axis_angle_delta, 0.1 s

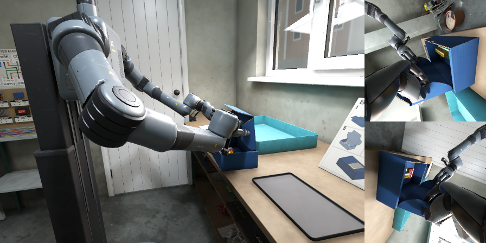R 594 -80 955, 90 25 -36, -28 96 -3, 0, tips 17 42 121, 24 55 123, 6 54 123, -14 43 56. L 586 139 955, 90 -21 -37, 24 97 2, 0, tips 18 -41 121, 24 -55 124, 6 -54 123, -14 -43 56. Base. Camera 274 -785 1192, 10 97 -23, 99 -12 -6

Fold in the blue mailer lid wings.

right position: -1.4 1.1 -1.5; rotation: 0.04 -1.00 0.08 7.9; thumb: 0.4 2.7 -1.4; index: -0.1 -1.7 -0.9; middle: 0.0 -1.5 -0.9; ring: 0.0 0.0 0.0
left position: -1.2 -1.1 -1.0; rotation: 0.00 -1.00 0.00 8.5; thumb: 0.2 -2.0 -1.0; index: -0.1 1.4 -0.6; middle: 0.0 1.2 -0.7; ring: 0.0 0.0 0.0
base: 0.0 0.0 0.0
